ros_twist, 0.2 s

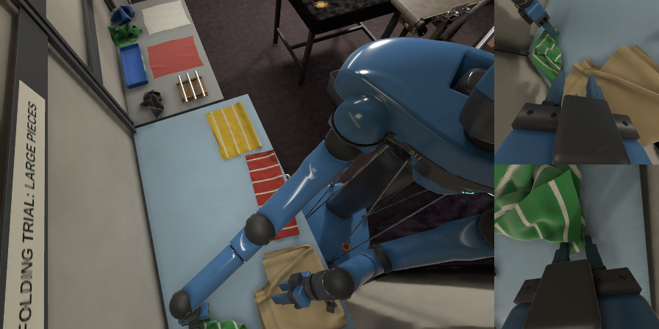R 762 -306 823, 21 25 -95, 75 -67 -1, 33. L 523 -134 958, 51 -43 -74, -81 4 -58, 43. Base. Camera 505 -236 1826, -31 -26 -91, -58 81 -4

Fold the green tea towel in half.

right_twist: {linear: {x: 0.001, y: 0.000, z: -0.003}, angular: {x: 0.01, y: 0.01, z: 0.00}}
right_gripper: {position: 0.036}
left_twist: {linear: {x: 0.000, y: 0.000, z: 0.000}, angular: {x: 0.00, y: 0.00, z: 0.00}}
left_gripper: {position: 0.043}
cmd_vel: {linear: {x: 0.000, y: 0.000}, angular: {z: 0.00}}
